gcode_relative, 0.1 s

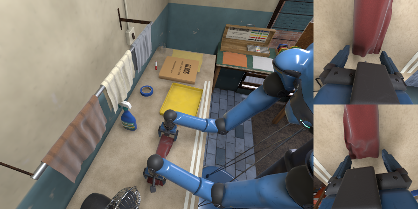R 535 -119 880, 2 0 -100, 100 -3 2, 94. L 545 160 880, 2 -1 -100, -100 3 -2, 94. Base. Camera 449 448 1845, 18 -64 -75, -97 -26 -1

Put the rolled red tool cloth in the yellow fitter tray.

T1 G91 G1 X-0.1 Y0.0 Z-4.7 A0.0 B0.2 C0.0 S93.8
T2 G91 G1 X0.1 Y-0.1 Z-5.0 A0.3 B0.2 C0.0 S94.0
